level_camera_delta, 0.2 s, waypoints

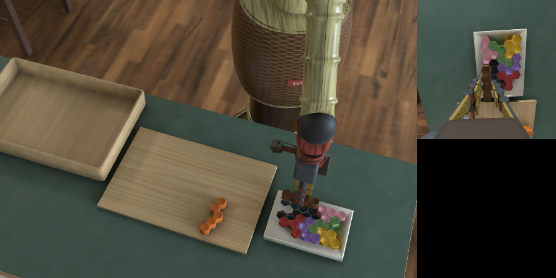R 216 1279 797, 0 100 0, -34 0 -94, 24. Camera 1350, -1 80 61, 100 1 0

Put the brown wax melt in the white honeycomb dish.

R500504499500500500490
